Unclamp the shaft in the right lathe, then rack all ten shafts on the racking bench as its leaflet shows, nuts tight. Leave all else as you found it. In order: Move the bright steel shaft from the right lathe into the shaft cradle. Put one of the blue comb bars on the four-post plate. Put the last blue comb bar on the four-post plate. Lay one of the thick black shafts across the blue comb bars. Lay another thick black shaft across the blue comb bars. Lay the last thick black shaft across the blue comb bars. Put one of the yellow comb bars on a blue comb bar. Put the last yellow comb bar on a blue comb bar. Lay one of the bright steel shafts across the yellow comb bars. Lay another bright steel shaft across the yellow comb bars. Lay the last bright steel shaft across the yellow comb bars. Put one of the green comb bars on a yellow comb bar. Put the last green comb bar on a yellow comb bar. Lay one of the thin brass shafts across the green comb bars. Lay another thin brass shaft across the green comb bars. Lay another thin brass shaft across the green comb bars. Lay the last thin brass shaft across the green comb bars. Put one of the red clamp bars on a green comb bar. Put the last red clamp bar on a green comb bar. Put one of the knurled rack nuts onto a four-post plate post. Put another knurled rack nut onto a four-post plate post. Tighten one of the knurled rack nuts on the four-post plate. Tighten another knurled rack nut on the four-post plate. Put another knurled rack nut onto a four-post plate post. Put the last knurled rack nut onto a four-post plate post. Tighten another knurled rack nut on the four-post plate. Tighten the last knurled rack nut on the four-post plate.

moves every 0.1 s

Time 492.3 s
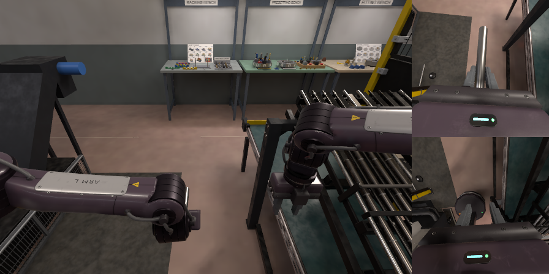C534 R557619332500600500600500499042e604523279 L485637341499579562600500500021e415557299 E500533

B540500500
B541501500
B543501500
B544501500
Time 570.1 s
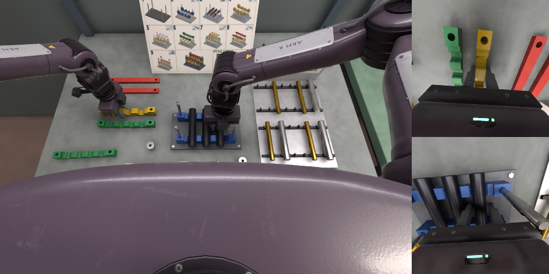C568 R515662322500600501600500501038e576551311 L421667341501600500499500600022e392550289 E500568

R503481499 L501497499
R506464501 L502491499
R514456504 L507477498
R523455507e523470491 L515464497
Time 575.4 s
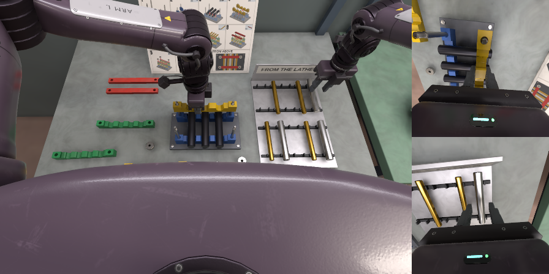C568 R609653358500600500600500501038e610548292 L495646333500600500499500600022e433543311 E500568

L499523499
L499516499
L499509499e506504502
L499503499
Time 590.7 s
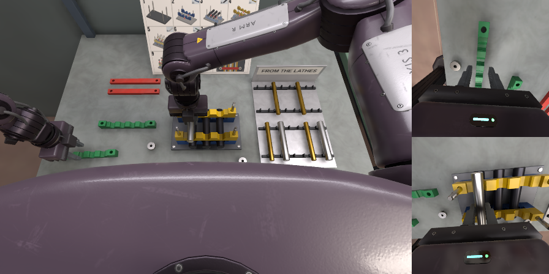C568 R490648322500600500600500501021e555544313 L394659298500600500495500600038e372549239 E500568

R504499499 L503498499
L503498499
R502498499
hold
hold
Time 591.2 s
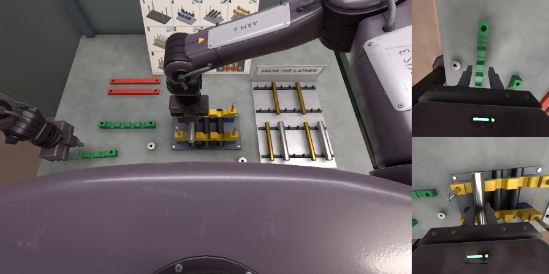C568 R491649322500600500600500501021e556544313 L394658298500600500495500600038e372549239 E500568

R501505499
R501512499
R501513499
R501509500
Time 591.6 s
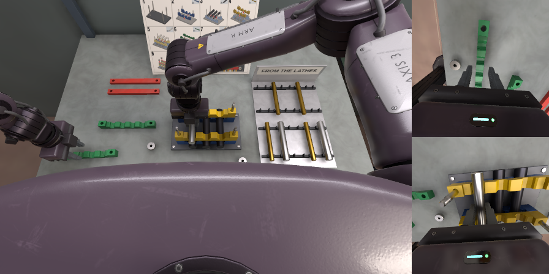C568 R491653322500600500600500501021e555546313 L394658298500600500495500600038e372549239 E500568

R501505499
hold
hold
R501498499
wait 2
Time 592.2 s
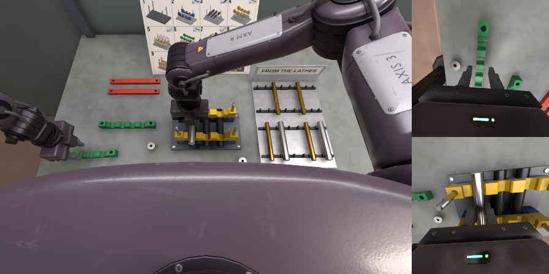C568 R491655322500600500600500501021e554547313 L395658298500600500495500600038e372549239 E500568

hold
R501499499500500500515
hold
hold
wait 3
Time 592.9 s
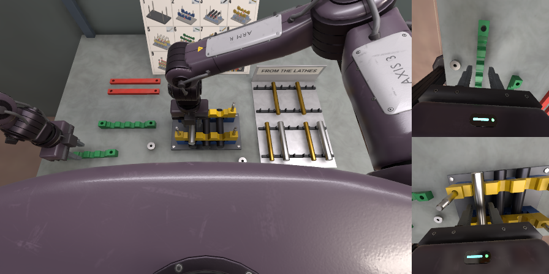C568 R491654322500600499600500501036e554547313 L395658298500600500495500600038e372549239 E500568

R503493499
R506477498
R514466497
R529467496
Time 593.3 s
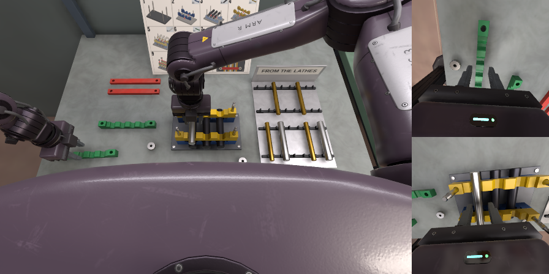C568 R494646322500600500600500501036e559542313 L395658298500600500495500600038e372549239 E500568

R542473495
R548476495
R549478494e544480488
R548481494e543483485
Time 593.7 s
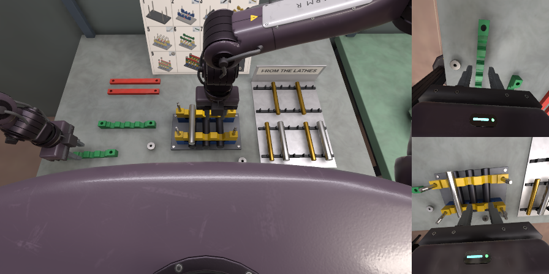C568 R513635320500600500600500501036e579533310 L394658298500600500495500600038e372549239 E500568

R549486494
R551494494
R553501494
R553507495
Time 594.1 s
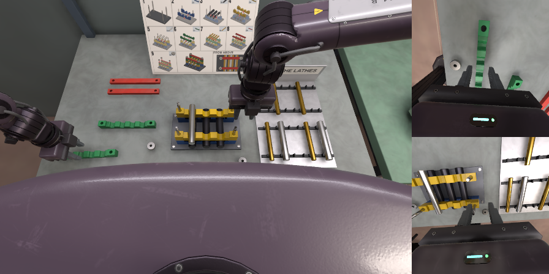C568 R534632318500600500600500501036e599531300 L394658298500600500495500600038e372549239 E500568

R552511495e538505473
R551514494e534506472
R550515494e532511470
R550515495e534518465
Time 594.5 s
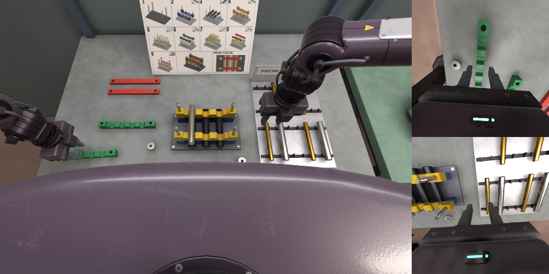C568 R556638316500600500600500501036e615535287 L394659298500600500495500600038e372549239 E500568

R550515495e531519463
R551515495e526519462
R551516494
R550515494
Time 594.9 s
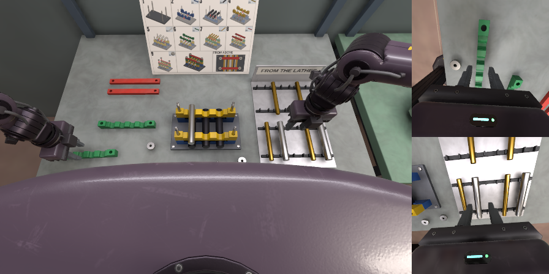C568 R578645314500600499600500501036e627543270 L394658298500600500495500600038e371549239 E500568

R550514495
R550515495
R549516495501500500500
R549516494
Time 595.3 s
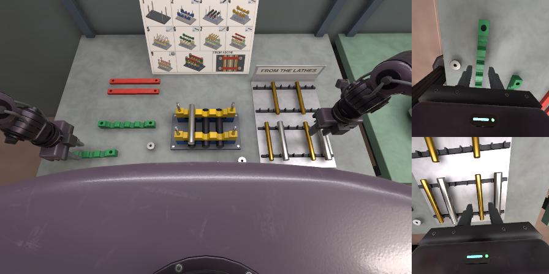C568 R600652313500600500600500501036e632546256 L394658298500600500495500600038e371549240 E500568

R541513495
R521507497
R505501499
hold
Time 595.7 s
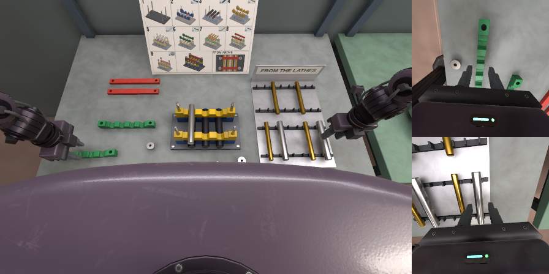C568 R611656312500600500600500501036e633548252 L394658298500600500495500600038e371549240 E500568

hold
hold
hold
R499499499
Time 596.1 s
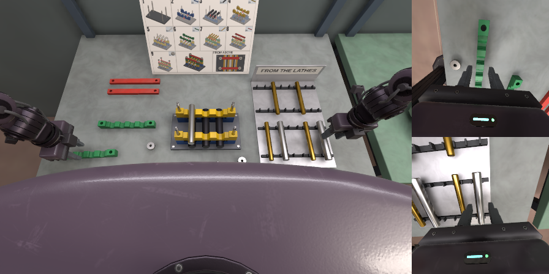C568 R611655312500600500600500501036e633548252 L394658298500600500495500600038e371549240 E500568

R498499499
hold
hold
hold
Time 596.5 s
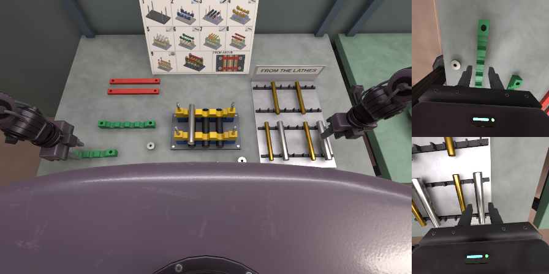C568 R610655312500600500600500501036e633548252 L394658298500600500495500600038e371549240 E500568

R500508499
R500517499
R499520499
R500518500e497506510
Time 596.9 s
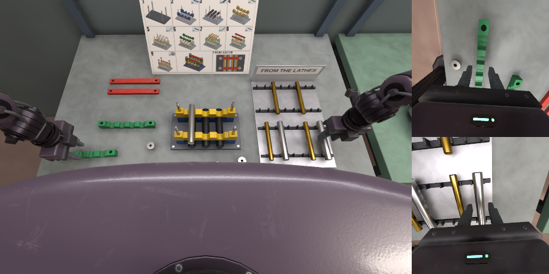C568 R610661312500600500600500501036e632548255 L394658298500600500495500600038e371549240 E500568

R500514499
R500509498
hold
R500500499
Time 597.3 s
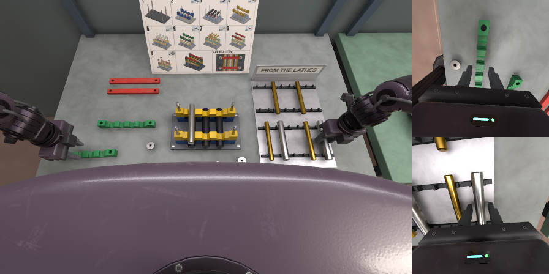C568 R610665311500600500600500501036e632549257 L394658298500600500495500600038e371549239 E500568

hold
hold
R500500500500500500464
hold
hold
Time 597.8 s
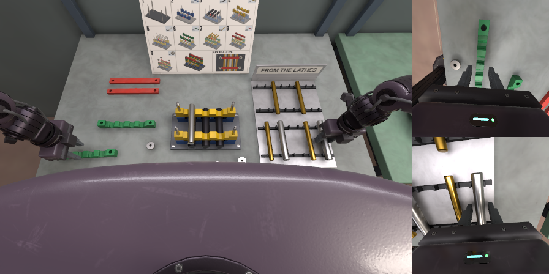C568 R610665312500600500600500501035e632549257 L394658298500600500495500600038e371549239 E500568

hold
hold
hold
R500498499
R500495499
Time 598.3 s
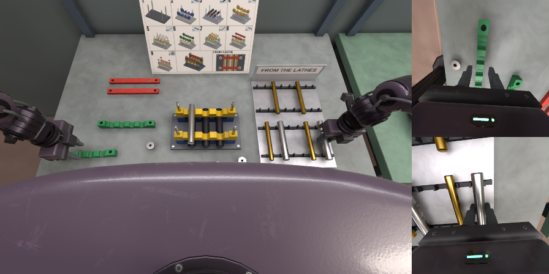C568 R610665311500600500600500501021e632549257 L394658298500600500495500600038e371549239 E500568

R499486499
R495473500
R484468501
R467471502
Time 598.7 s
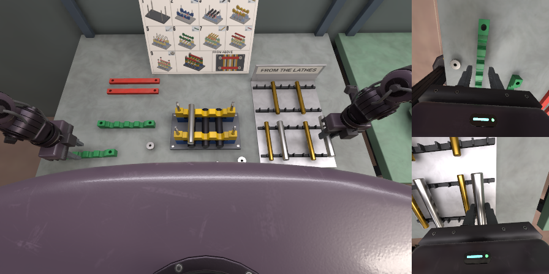C568 R605655312500600500600500501021e632548254 L394657298500600500495500600038e371549239 E500568

R455477503
R451480505
R451481505
R452480504
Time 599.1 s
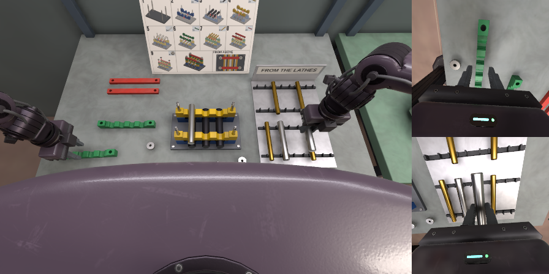C568 R584647314500600500600500501021e630547263 L394658298500600500495500600038e371549239 E500568

R452480503
R452481503e482492537
R452481503e479491538
R452481504e474491539
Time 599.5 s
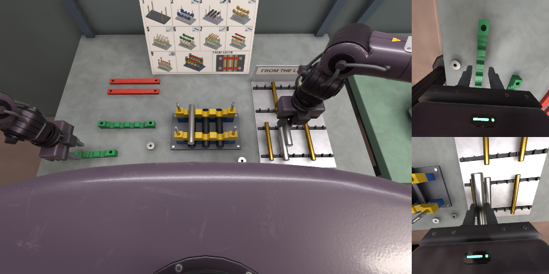C568 R563639316500600500600500501021e623544278 L394658298500600500495500600038e371550239 E500568

R451481504e470490539
R452480504e466484537
R452481504e462477535
R453483503e458478532
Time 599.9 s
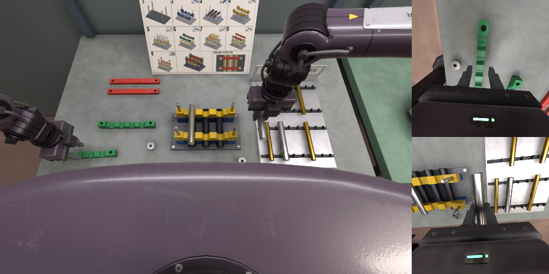C568 R542632318500600500600500501021e609537294 L394658298500600500495500600038e372550239 E500568

R452486504e456484529
R451493504e453486526
R451499504e449492524
R452503504e452498520
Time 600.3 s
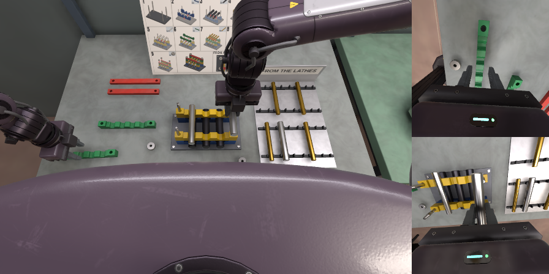C568 R520630320501600500600499501021e589531306 L394659298500600500495500600038e372549239 E500568

R456512503
R463525503
R471534502
R481538501
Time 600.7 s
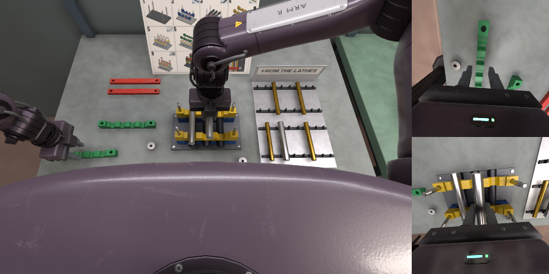C568 R504642322500600500600500501021e571538312 L394658298500600500495500600038e372549239 E500568

R491530500
R498513500
hold
hold
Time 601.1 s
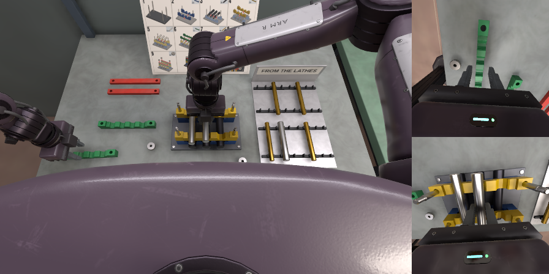C568 R502649322500600500600500501021e567543313 L394658298500600500495500600038e372549239 E500568

hold
hold
R502498499
hold
R502498499
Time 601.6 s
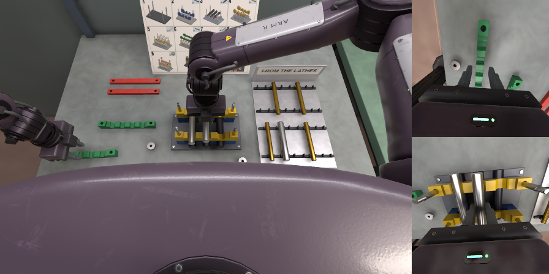C568 R503648322500600500600500501021e567543313 L394658298500600500495500600038e372549239 E500568

R502498499
hold
hold
R501505499
R501512499
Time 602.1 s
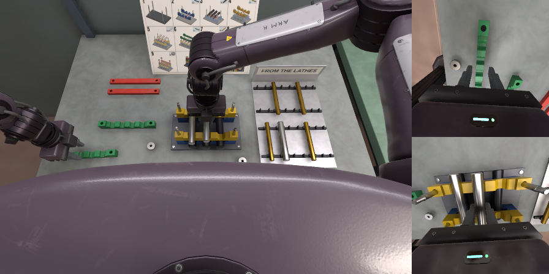C568 R503650322500600500600500501021e567544313 L394658298500600500495500600038e372549239 E500568

R501513498
R501510499
hold
R501500498
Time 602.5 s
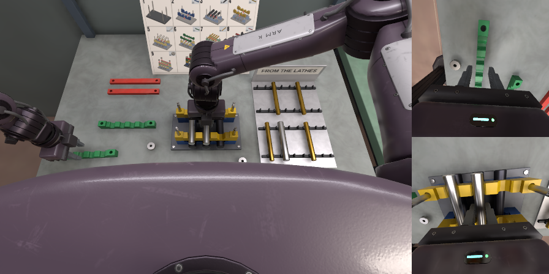C568 R503655322500600500600500501021e566547313 L394658298500600500495500600038e372549239 E500568

hold
hold
R501500499501500500515
hold
R501500499500500500500
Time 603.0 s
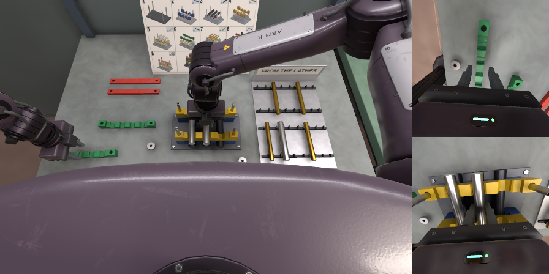C568 R503655322500600500600500501021e566547313 L394658298500600500495500600038e372549239 E500568

hold
hold
hold
R502496499
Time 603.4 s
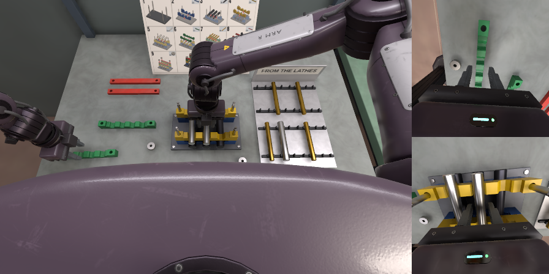C568 R503655322500600500600500501036e566547313 L394658298500600500495500600038e372549239 E500568

R504481499
R508465498
R521460495e523473495
R534463493e532474491
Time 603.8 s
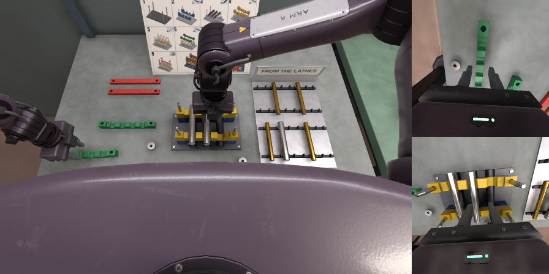C568 R510641321500600500600500501036e573540312 L395659298500600500495500600038e372550239 E500568

R542468493e539479487
R546474492e544483482
R549485491e544489479
R551497490e543497477
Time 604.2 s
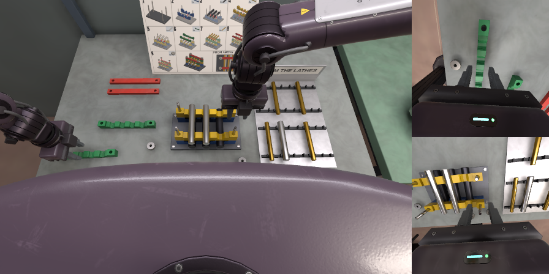C568 R529632318500600500600500501036e592531304 L394658298500600500495500600038e372549239 E500568

R551508491e541503476
R550517492e536508476
R547523492
R545527492e531520475
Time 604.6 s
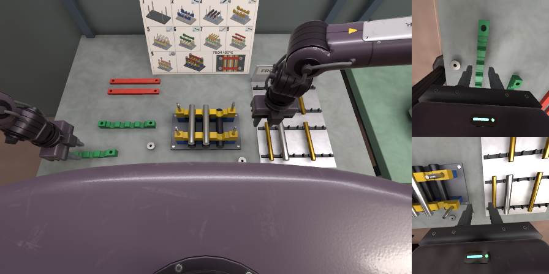C568 R550640315500600500600500501036e609534293 L394658298500600500495500600038e372549239 E500568

R545528492e530527472
R545529492e529528469
R544528492e524521469
R540527492e519515472
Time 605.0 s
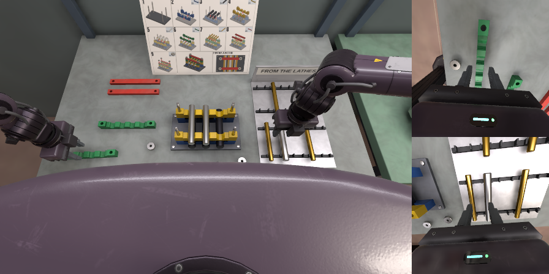C568 R569653312500600500600500501036e622545279 L394658298500600500495500600038e371549240 E500568

R525516495e510509483
R509504498e503502495
Re500500501
hold
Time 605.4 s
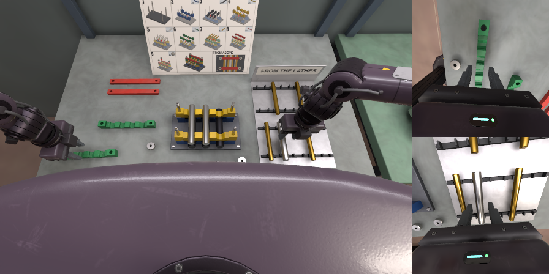C568 R573656311500600500600500501036e625547274 L394659298500600500495500600038e371549240 E500568

R499501500
R500508499
R500516499
R501519499
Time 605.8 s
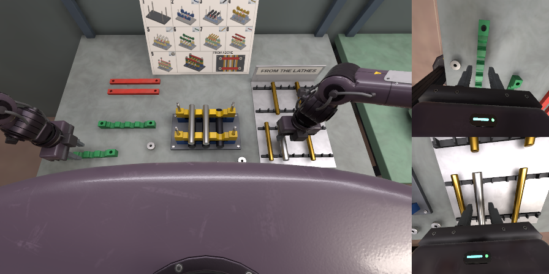C568 R573660311500600500600500501036e624549276 L394658298500600500495500600038e371549240 E500568

R501519499
R500514499
R500509499
hold
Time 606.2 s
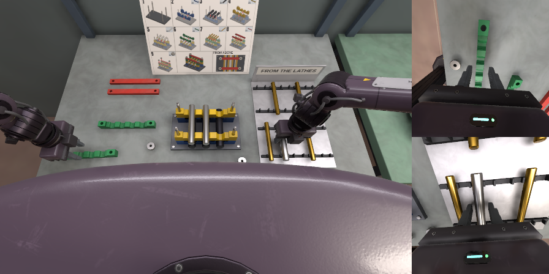C568 R573666311500600500600500501036e623552278 L394659298500600500495500600038e371549240 E500568

hold
hold
hold
R501500499500500500464
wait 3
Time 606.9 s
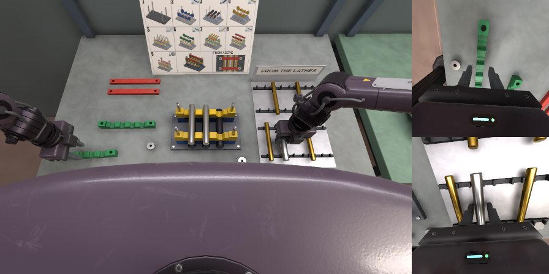C568 R573666311500600500600500501024e623552278 L394659298500600500495500600038e371549240 E500568

hold
hold
R501499499
R501497499
R501492499
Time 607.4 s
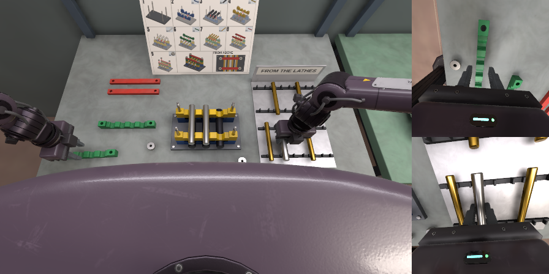C568 R573666311500600500600500501021e623552278 L394659298500600500495500600038e371549239 E500568

R499479499
R494468500
R481463503
R468464506
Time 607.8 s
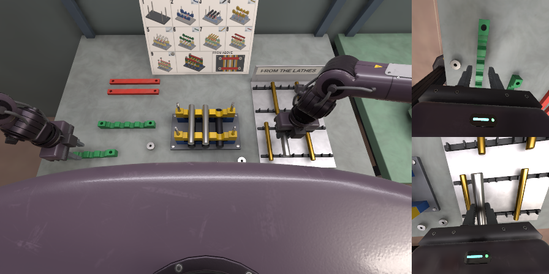C568 R567653312500600500600500501021e623548277 L394658298500600500495500600038e371549240 E500568

R461466508e479487530
R460469508e477486530
R460469508e476487528
R461468506e475487526
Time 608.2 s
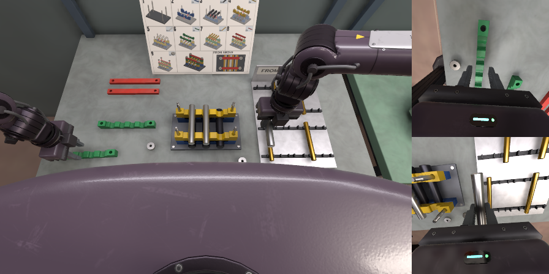C568 R550639316500600500600500501021e614542289 L394658298500600500495500600038e372549239 E500568

R461468506e470480526
R460471507e464474526
R456481508e458474526
R453493509e453485526
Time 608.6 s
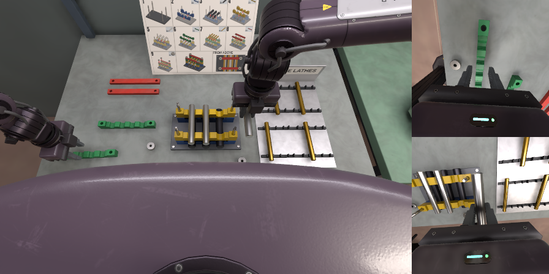C568 R531630319501600500600499501021e599532300 L394658298500600500495500600038e372549239 E500568

R453502509e453498524
R456507508e456507520
R473519504e469514514
R490530501e484519508
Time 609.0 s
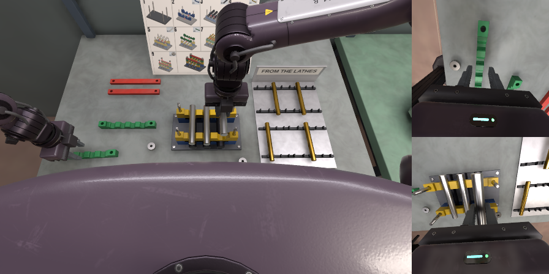C568 R516637322501600500600499501021e582535309 L395659298500600500495500600038e373549239 E500568

R499536500e492524505
R502535499e494527504 Le500500503
R502521499
hold
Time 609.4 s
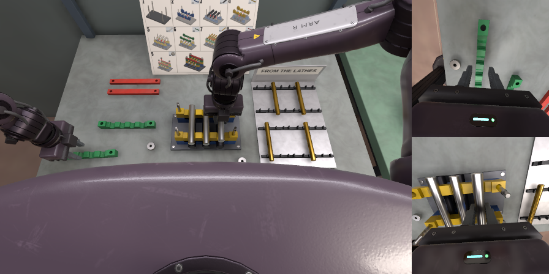C568 R515649323500600500600500501021e579544310 L394658298500600500495500600038e372549239 E500568

hold
hold
R502498498
hold
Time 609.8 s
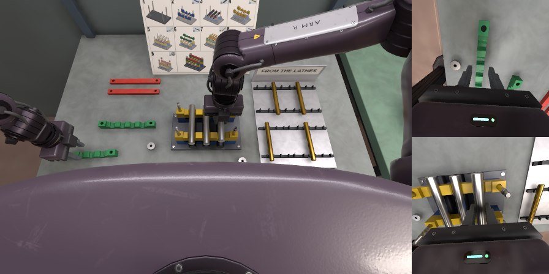C568 R515649322500600500600500501021e580544311 L394658298500600500495500600038e372549239 E500568

R501502499 L502503499
R500509499 L502512499500499500500
R501512499 L502518498
R501511499 L501519499
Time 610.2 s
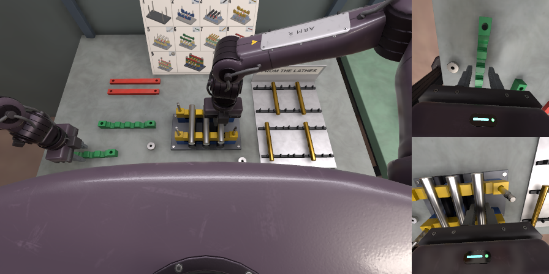C568 R515653323500600500600500501021e579546311 L395664298500600499494501600038e372549242 E500568

R501508499 L501515499
L501510498
L501505498
hold
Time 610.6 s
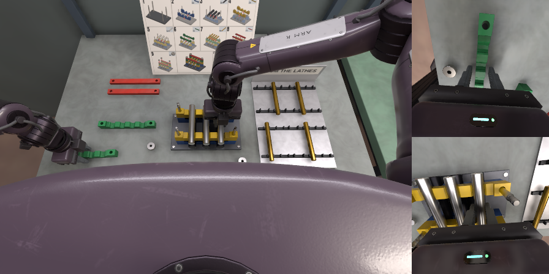C568 R515655322500600500600500501021e578548311 L395669298500600500494500600038e372550246 E500568

hold
hold
R501500499500500500511 L501499499500500500462
hold
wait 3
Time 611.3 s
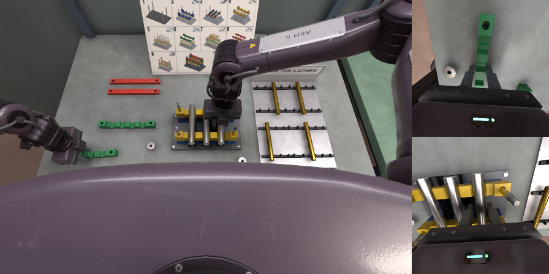C568 R515655323500600500600500501032e578548311 L395669298500600500494500600023e372550246 E500568

hold
hold
hold
R502490499 L501497499
R502472499 L501494499
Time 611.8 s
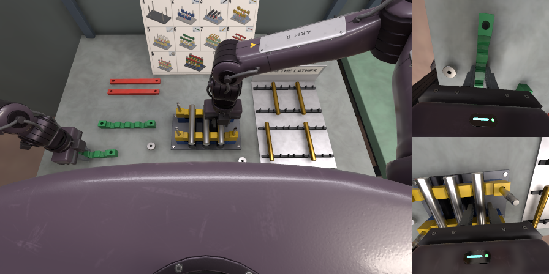C568 R516653322500600500600500501032e579547311 L395669298500600499494501600022e372550246 E500568

R507459501 L505487500
R515454504 L513478500
R524460509 L525472501
R535472513 L537471504
